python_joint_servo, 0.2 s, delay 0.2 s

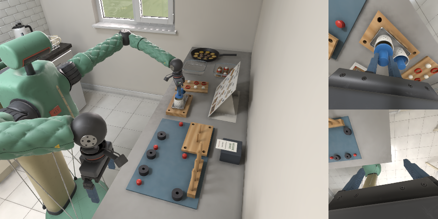R joints -14 124 24 106 123 -86 26, 653 -487 1312, 0 0 -100, 0 -100 0, 110. L joints 112 71 -118 107 -91 78 -123, 729 507 1016, 10 4 -99, -38 93 0, 27. Torso joints 689. Base. Camera 935 -865 1900, -18 78 -60, 98 21 -3
right.servo_j([-0.252, 2.164, 0.411, 1.852, 2.148, -1.505, 0.461])
right.gripper.move(0.110)
left.servo_j([1.955, 1.238, -2.058, 1.866, -1.581, 1.356, -2.146])
left.gripper.move(0.027)
torso.move(0.689)
base.move(0.000, 0.000, 0.000)

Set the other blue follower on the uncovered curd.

left.servo_j([1.920, 1.237, -2.063, 1.867, -1.603, 1.322, -2.137])
left.gripper.move(0.022)
